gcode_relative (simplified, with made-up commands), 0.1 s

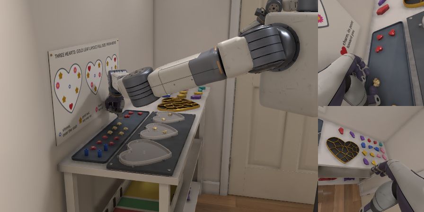R 473 -409 295, 0 0 -100, 100 0 0, 96, tips 15 -12 123, 21 106 124, 4 106 125, -13 107 122, -28 104 102. L 734 158 20, -1 0 -100, -88 48 0, 15, tips 18 -26 107, 17 -68 108, 6 -43 74, -9 -40 66, -22 -39 59. Base. Camera -324 968 456, 68 -68 -27, -70 -71 0

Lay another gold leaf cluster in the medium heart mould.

T2 G91 G1 X1.0 Y0.2 Z-0.3 A0.0 B0.0 C0.0 S14.0
